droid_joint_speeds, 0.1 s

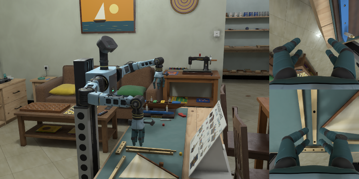R joints 98 87 -99 83 91 -88 86, 415 -559 70, 0 0 -100, 0 -100 0, 26, tips 19 -21 131, 19 21 131, -19 21 131, -19 -21 131. L joints 87 85 -73 109 -85 104 -88, 402 412 160, 0 0 -100, -38 -93 0, 70, tips 19 43 132, 19 -44 132, -19 -42 131, -19 43 131. Torso joints 610. Base. Camera 702 -1929 687, -21 95 -23, 98 21 -2

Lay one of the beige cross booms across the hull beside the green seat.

[-0.09, 0.01, -0.07, 0.02, 0.01, 0.16, 0.01, 0.77, 0.000, 0.000, 0.000, 0.000, 0.000, 0.000, 0.000, 0.000, 0.000, 0.000, 0.000, 0.000, 0.00, 0.00, 0.00, 0.00, 0.00, 0.00, 0.00, 0.37, 0.000, 0.000, 0.000, 0.000, 0.000, 0.000, 0.000, 0.000, 0.000, 0.000, 0.000, 0.000, 0.000, 0.000, 0.000, 0.00]
